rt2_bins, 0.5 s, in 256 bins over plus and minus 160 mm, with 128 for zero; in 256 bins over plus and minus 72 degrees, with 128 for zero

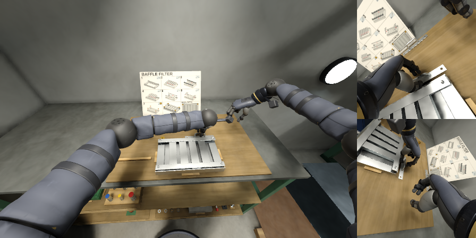R 626 -314 974, 0 0 -100, 29 96 0, 20, tips 15 29 124, 24 64 125, 6 64 125, -10 40 66, -21 39 60. L 593 -127 904, 0 0 -100, -100 -4 0, 20, tips 15 -29 125, 23 -64 126, 6 -65 126, -10 -40 66, -21 -39 59. Base. Camera 135 -1 1400, 76 0 -65, -1 -100 0

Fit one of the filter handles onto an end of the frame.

0 128 128 128 128 128 128 202 128 128 128 128 128 128 128 128 128 128 128 128 128 128 128 128 128 129 128 128 128 236 128 122 128 128 133 128 128 133 128 128 128 128 128 128 128 128 128 128
